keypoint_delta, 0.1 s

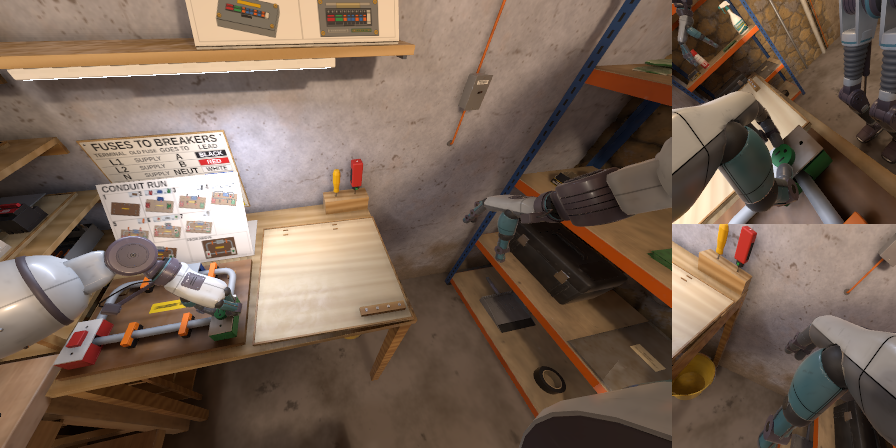R 416 466 422, 0 100 0, -14 0 99, 119, tips 21 -14 152, 30 130 154, 6 130 155. L -305 598 262, 6 100 3, -99 6 9, 15, tips 25 -33 134, 26 -81 135, 9 -56 78. Base. Head -8 45. Camera 1528, 0 71 71, 100 0 0

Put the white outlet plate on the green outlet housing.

R500500501 L497501503514499494485501497t500495498i501507497m500500500 B500500500
